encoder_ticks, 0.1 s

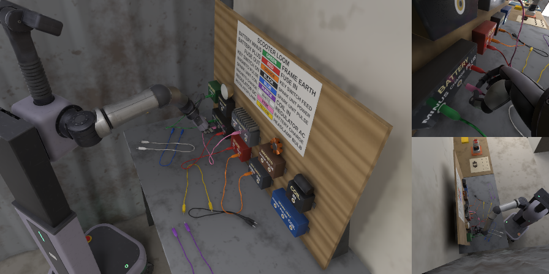R joints 102 27 32 68 82 66 7, 611 -329 73, 59 -20 -78, -55 -81 -21, 3, tips 15 25 91, 17 44 93, 6 38 53, -8 36 47. Torso joints 799. Base. Camera -434 -968 1062, 64 41 -65, 54 -84 0
3207,2350,2416,2820,2975,2795,2133,3,15,25,91,17,44,93,6,38,53,-8,36,47,799,0,0,2048

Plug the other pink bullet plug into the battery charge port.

3199,2347,2418,2800,2979,2791,2119,0,17,31,87,18,35,87,6,37,54,-8,36,47,799,0,0,2048
